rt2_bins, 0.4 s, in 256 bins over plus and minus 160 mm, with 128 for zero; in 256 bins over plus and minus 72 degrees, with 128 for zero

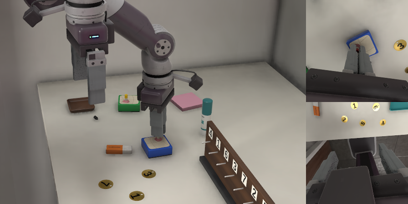R 413 16 270, 0 0 -100, 0 -100 0, 94. L 619 168 50, 4 0 -100, -67 -74 -3, 7. Camera 203 -792 667, 34 82 -46, 93 -37 2

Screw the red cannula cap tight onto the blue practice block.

0 128 128 128 128 128 128 0 128 128 127 132 130 37 241
